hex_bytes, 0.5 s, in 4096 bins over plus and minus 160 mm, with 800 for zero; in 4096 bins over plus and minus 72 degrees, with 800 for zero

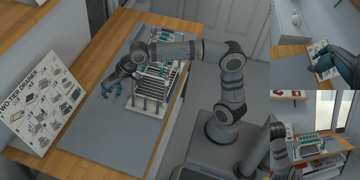R -89 802 698, 0 100 0, -98 0 -19, 15, tips 13 20 105, 13 58 105, 6 37 62. Base. Camera 1141, 0 74 67, 100 0 0

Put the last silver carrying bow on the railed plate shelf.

9FC870803800800800D0B800800800800800800800800800800800800
